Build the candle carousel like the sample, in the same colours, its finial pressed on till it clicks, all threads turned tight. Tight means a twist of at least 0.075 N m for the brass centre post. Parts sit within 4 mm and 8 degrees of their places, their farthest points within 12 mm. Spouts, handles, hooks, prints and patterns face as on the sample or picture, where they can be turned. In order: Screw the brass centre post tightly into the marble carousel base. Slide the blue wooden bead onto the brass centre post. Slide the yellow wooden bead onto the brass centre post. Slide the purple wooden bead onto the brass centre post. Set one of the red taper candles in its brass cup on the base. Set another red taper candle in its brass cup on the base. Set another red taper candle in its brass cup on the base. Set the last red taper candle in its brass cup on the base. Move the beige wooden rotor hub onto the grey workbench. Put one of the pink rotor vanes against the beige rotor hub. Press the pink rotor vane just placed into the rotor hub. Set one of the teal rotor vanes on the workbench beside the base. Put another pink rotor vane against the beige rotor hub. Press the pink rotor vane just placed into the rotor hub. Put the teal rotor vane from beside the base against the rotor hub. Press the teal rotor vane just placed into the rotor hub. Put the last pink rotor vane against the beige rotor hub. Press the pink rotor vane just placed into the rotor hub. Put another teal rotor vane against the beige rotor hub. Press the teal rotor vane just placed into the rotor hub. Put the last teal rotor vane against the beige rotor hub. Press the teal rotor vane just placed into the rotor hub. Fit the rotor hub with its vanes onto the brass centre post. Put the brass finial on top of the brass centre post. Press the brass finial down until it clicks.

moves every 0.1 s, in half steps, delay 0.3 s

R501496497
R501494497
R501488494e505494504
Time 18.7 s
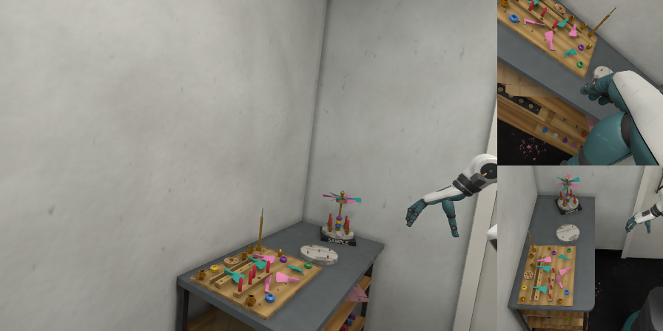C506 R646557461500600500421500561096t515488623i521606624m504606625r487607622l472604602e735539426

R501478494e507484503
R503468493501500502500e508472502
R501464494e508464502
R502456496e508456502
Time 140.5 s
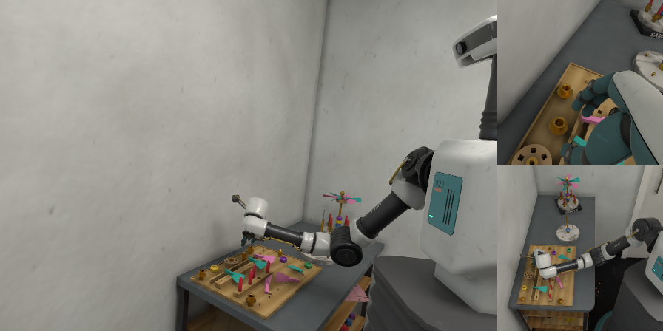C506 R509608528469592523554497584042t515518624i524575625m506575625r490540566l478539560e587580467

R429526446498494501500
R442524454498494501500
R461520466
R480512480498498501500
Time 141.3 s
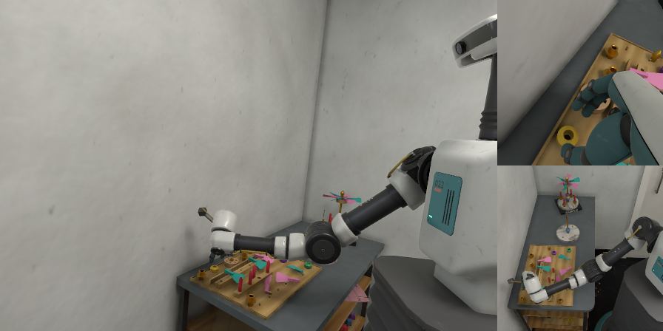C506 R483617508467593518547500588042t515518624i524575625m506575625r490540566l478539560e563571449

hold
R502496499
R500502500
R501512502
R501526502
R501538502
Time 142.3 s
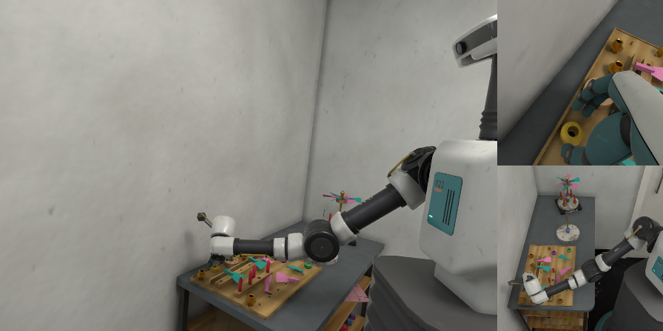C506 R482623509467593518547500588042t515518624i524575625m506575625r490540566l478539560e561570449

Rt499497500i500501500m501500500r500500501l500500501
hold
Rt500502501i500497501m500496501r500500501
Rt500503501i500497501
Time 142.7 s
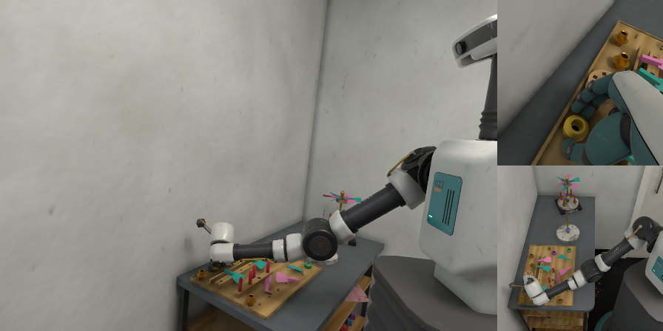C506 R482627509467593518547500588035t515523624i524572625m506573625r490540565l479539559e560569448

Rt500504500i500496500m500495500
Rt500505500i500494500m500494500
Rt500501500i500494500m500499500
Ri500495500
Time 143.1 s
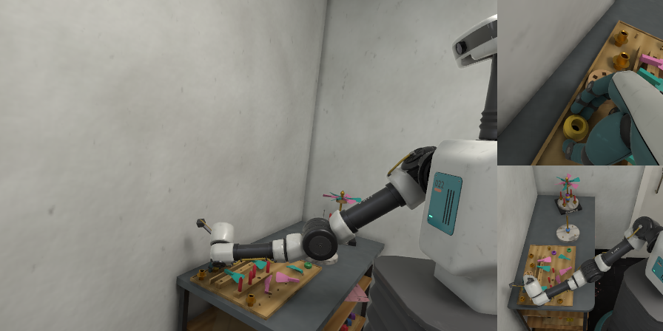C506 R482627509467593518547500588031t515524624i524570626m506570626r490540566l478539560e560569448

Rt500504499i500499499m500497499
Rt501510498i499498499m500495498r500500498l501500498
Rt501509498r500500497
Rt501509498l501500497
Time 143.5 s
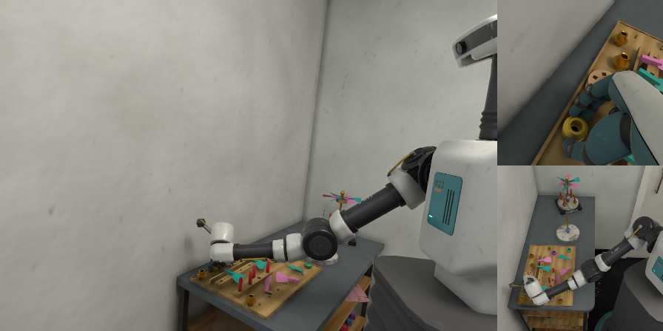C506 R482627509467593518547500588028t515524625i524566626m506568626r490540566l478539560e560569448

Ri500496499r500500497
Rr500500497l500500498
Rm500495499l500500498
Rt500509498r500500497l500501498
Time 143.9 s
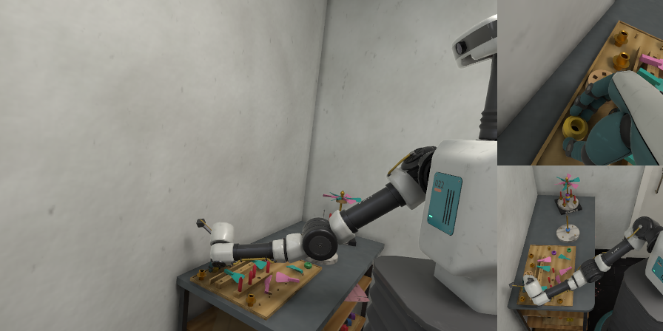C506 R482627509467593518547500588027t515525624i523567626m506567625r490540563l479539558e560569448

Rl501501498
Rm500495498r500501497l501501498
Rl500501498
R502494499t500510498i499496499m500494498l500500498
R502486499r499501498l500501498
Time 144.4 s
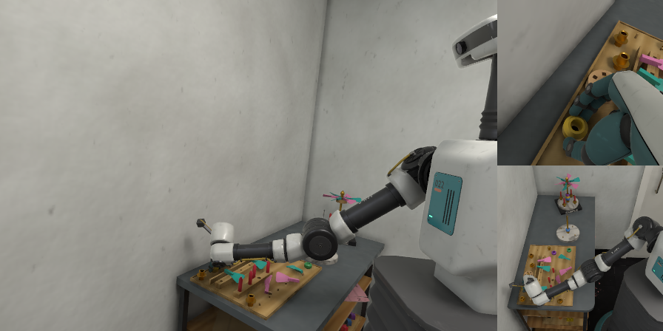C506 R482627509467593518547500588026t515526624i524566625m507567626r490540560l479540554e560569448

R502468499i499495499
R503452498500498500500t501510498l500501499
R503434498r500502499
R503426498500496500500
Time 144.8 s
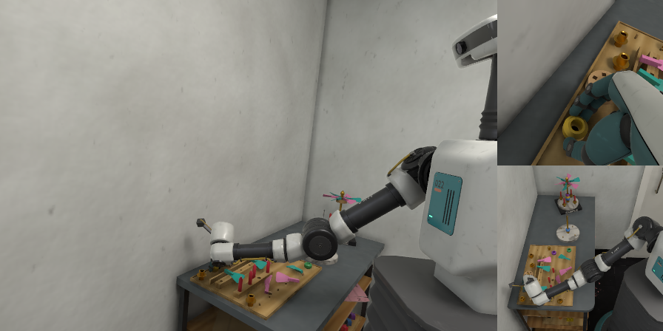C506 R482627509467593518547500588026t515526624i524566625m507567626r490541557l479541552e560569448

R502436499t501511498
R502458499
R502476499
Rt501511497
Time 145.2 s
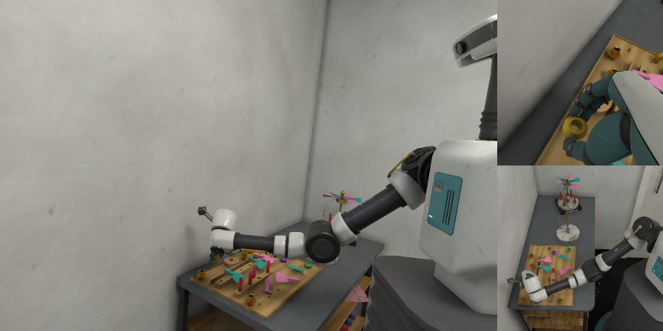C506 R482615509467593517545500589026t515526624i524566626m507567626r490543556l478542551e563571449

hold
hold
hold
hold
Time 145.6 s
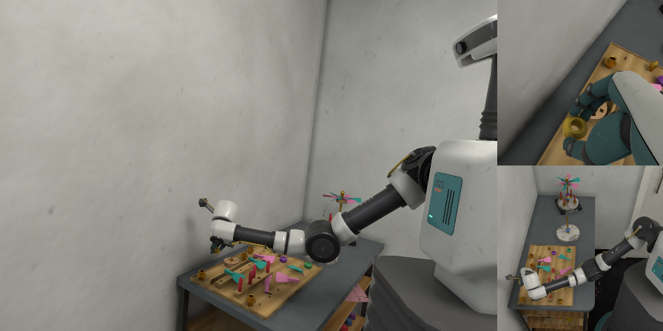C506 R482609509467593517545500589026t515526625i524566626m507567626r490543556l478542551e563571450

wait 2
B499499496
B496497485
B492495469
R507496500 B488493453
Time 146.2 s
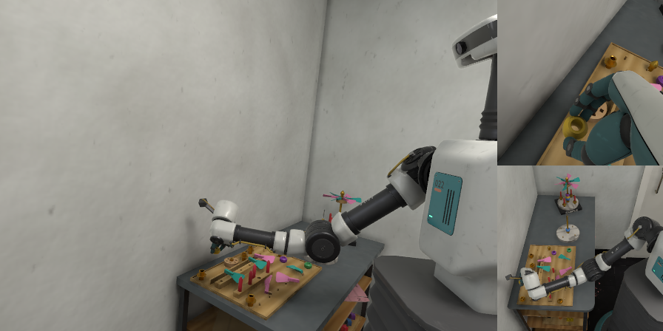C506 R482609509467593517545500589026t515526624i524566626m507567626r490543556l478542551e563571450

B485491442
B482489433
B481489429
B482490431
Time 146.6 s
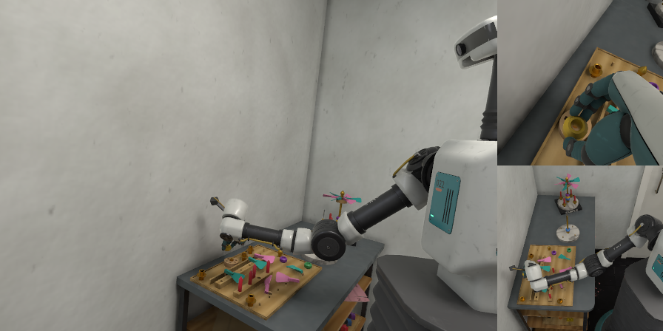C506 R496610521468593520552500585026t515526624i524566626m507567626r490543556l478542551e572571456

B483491436
B486492447
B489494458
B494496475
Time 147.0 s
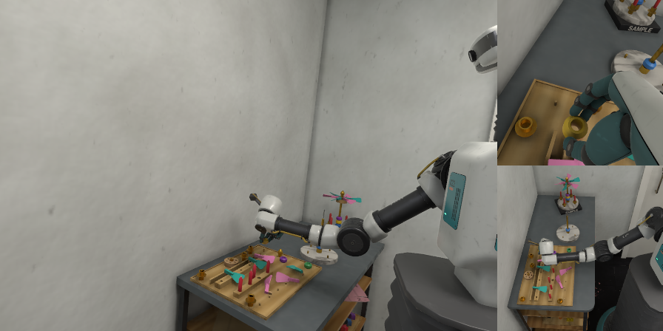C506 R535610548473593525569500573026t515526624i524566626m507567626r490543556l478542551e595571468

hold
hold
hold
hold
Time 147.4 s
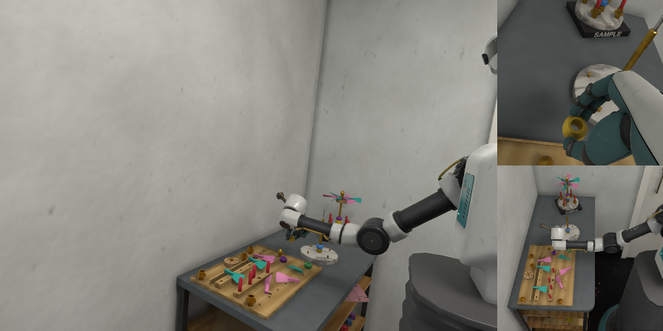C506 R561609559476593529577500564026t515526624i524566626m507567626r490543556l478542551e610571472

hold
hold
hold
hold
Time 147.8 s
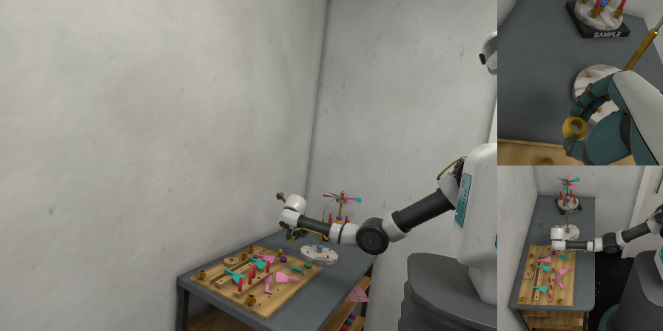C506 R560610559476593529577500564026t515526624i524566626m507567626r490543556l478542551e610571472

hold
R503486498
R507470500
R516448502502500499500
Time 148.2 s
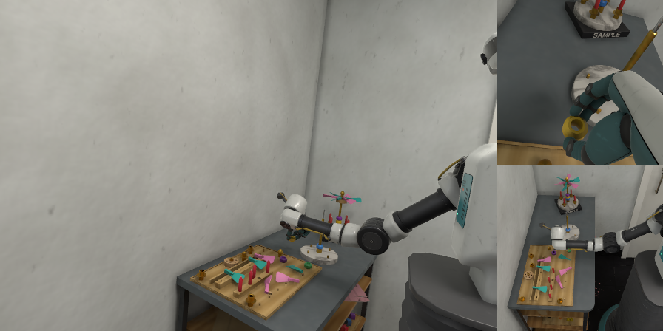C506 R561610559476593529577500563026t515526624i524566626m507567626r490543556l478542551e610571472

R522430505
R533414507501500497500
R544404512501500497500
R550404515
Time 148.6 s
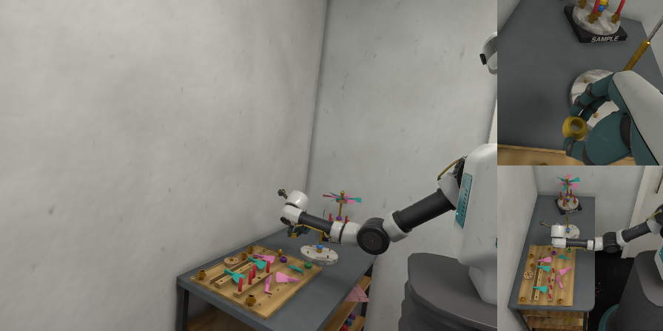C506 R562604560476593529577500564026t515526624i524566626m507567626r490543556l478542551e611571473

R560408518503500498500
R566414521502500496500
R572422522
R572438522501500497500
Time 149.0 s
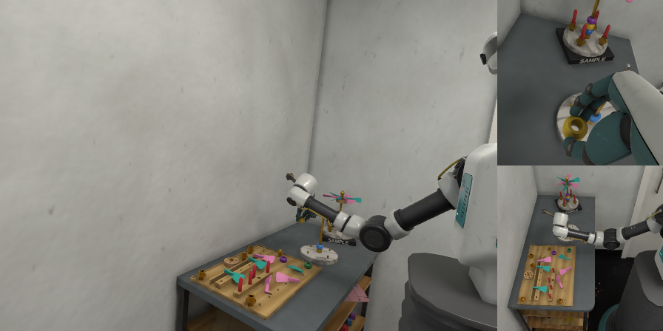C506 R570586562478593530577498564026t515526624i524566626m507567626r490543556l478542551e615570479

R571454521
R558476515502500499500
R543492510502500499500
R522502505
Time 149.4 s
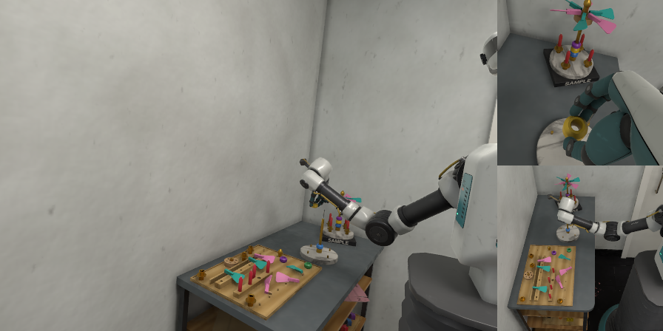C506 R585570568479593531577496564026t515526624i524566626m507567626r490543556l478542551e625568488

R508504502
hold
R501498497
hold
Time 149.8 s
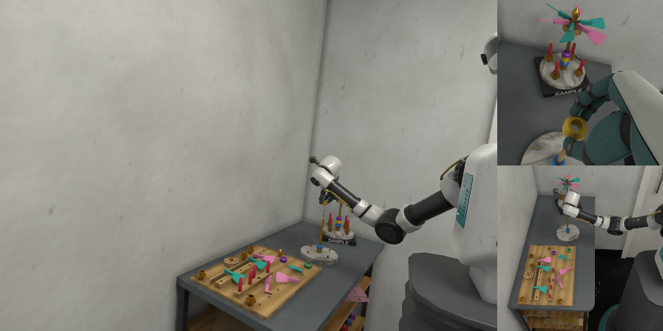C506 R594568571480593531577495564026t515526624i524566626m507567626r490543556l478542551e634567492

hold
R504504495
R506514494501500502500
R507530493
R507544493501500502500
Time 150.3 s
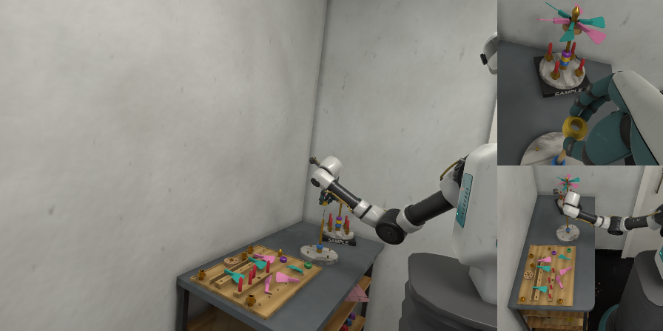C506 R594569571480593531577495564026t515526624i524566626m507567626r490543556l478542551e634568492

R504554495501500502500
R502556496
R501556497m499493498
R501556497
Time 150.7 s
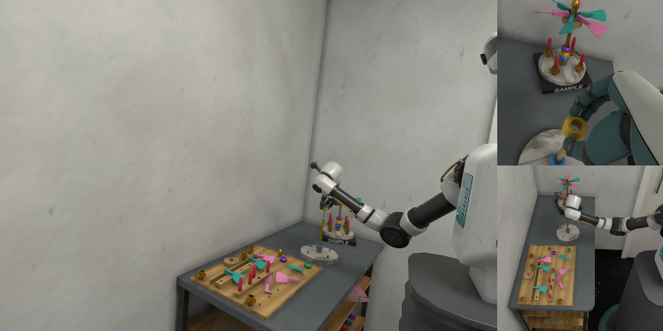C506 R596576570479593532577495564026t515526624i524566626m507567626r490543556l478542551e638571490

R501570497
R499582496
R501590497
R501584497
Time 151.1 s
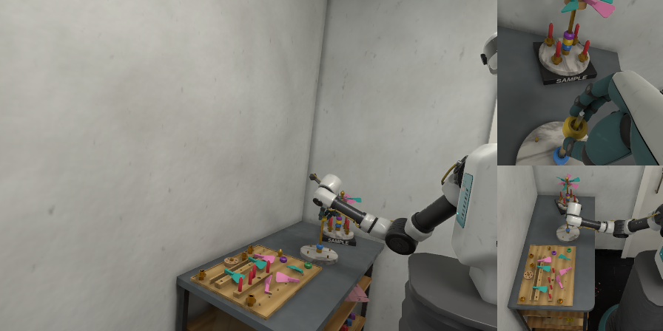C506 R596588570479592532577496564026t516526624i524566626m506567626r490543556l478542551e641575487

R502570496
R501550497
R501530497
R501514497t499510498m500493497
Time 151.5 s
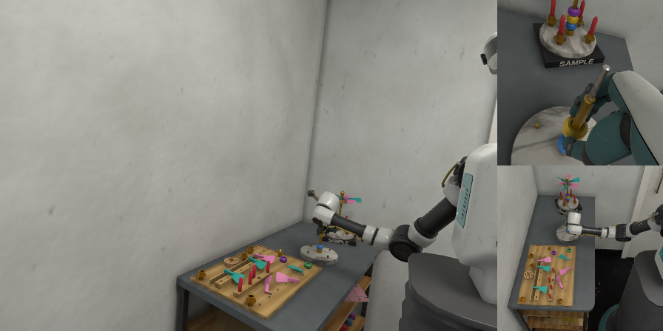C506 R596607570479592532577496564025t516526624i524566626m506567626r490543556l478542551e642579482

hold
hold
hold
Rt499508498i500497499m500496498
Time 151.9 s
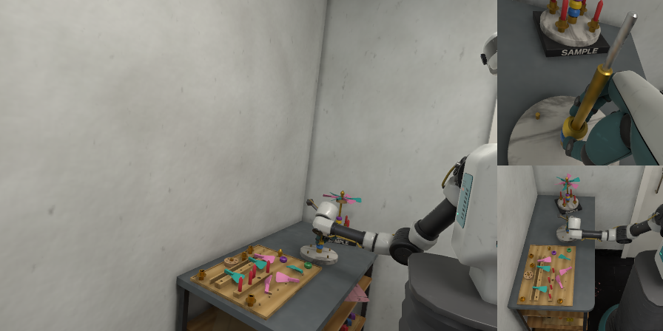C506 R596615570479592532577495564025t516526624i524566625m506567626r490543556l478542551e642580480

Rt500503500i500499500m500499500
Rt500499500i500501500m500501500
Rt500497500i500503500m500503500
Rt500495500i500505500m500505500
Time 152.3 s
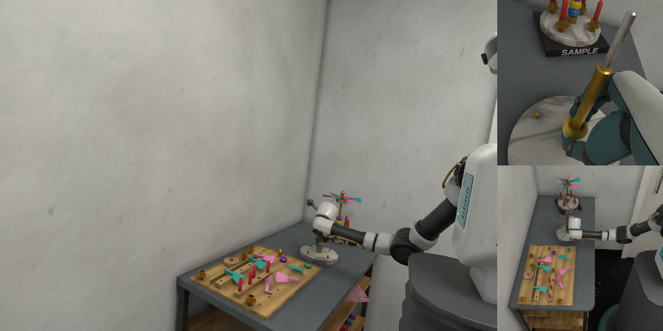C506 R596615570479592532577495564026t515525624i524565625m506567625r490543556l478542551e642580480

Rt500493500i499509500m500507500r500498504l500498504
Rt500496500i499507500r500499504l500499503
Rt500499500i500503500r500498507l501498506
hold
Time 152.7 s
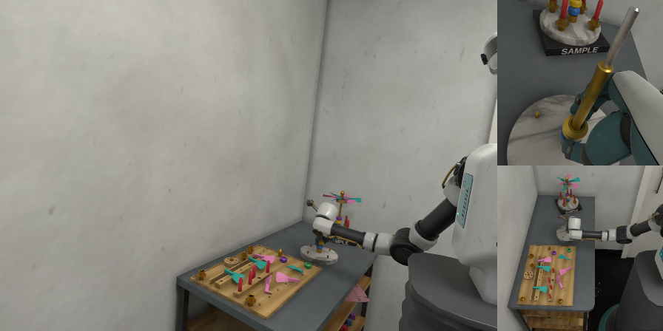C506 R596616570479592532577496564034t515522625i524570625m506571626r490543556l478542551e642580479

R501494497r500500504l500500503
R501492497r500500502l500500502
R505488492m500499500r500500502l500500502
R511484483
